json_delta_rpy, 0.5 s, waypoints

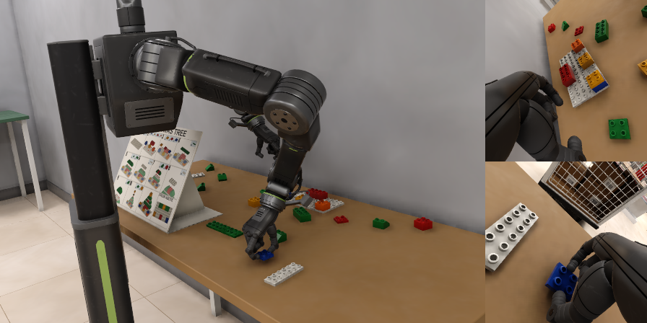R 238 -283 11, 1 0 -100, -96 -29 -1, 17, tips 14 18 91, 14 57 91, 6 37 53, -8 34 48, -18 34 43. L 477 179 111, 1 0 -100, -45 89 0, 28, tips 13 -11 90, 13 -67 92, 5 -37 63, -8 -34 55, -18 -33 50. Base. Camera -146 -1202 506, 35 90 -25, 92 -38 -8

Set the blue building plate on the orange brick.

{"right": {"position": {"x": 18.5, "y": 3.9, "z": 82.8}, "rotation": {"roll": -0.3, "pitch": 0.1, "yaw": -22.7}, "grip": 0.02, "thumb": {"thumb_x": 0.3, "thumb_y": 10.1, "thumb_z": -4.1}, "index": {"index_x": 2.4, "index_y": -13.4, "index_z": -6.1}, "middle": {"middle_x": 0.0, "middle_y": 0.1, "middle_z": 0.0}, "ring": {"ring_x": -0.1, "ring_y": 0.1, "ring_z": -0.3}, "little": {"little_x": 0.3, "little_y": 0.0, "little_z": 0.0}}, "left": {"position": {"x": 0.0, "y": 0.1, "z": -0.2}, "rotation": {"roll": 0.1, "pitch": 0.0, "yaw": -0.1}, "thumb": {"thumb_x": -0.6, "thumb_y": -0.3, "thumb_z": 0.6}, "index": {"index_x": 0.1, "index_y": -0.4, "index_z": -0.3}, "middle": {"middle_x": 0.0, "middle_y": 0.1, "middle_z": -0.7}, "ring": {"ring_x": 0.0, "ring_y": -0.1, "ring_z": 0.0}, "little": {"little_x": 0.1, "little_y": 0.0, "little_z": 0.0}}, "base": {"forward": 0.2, "left": 0.0, "turn_left": 0.0}}
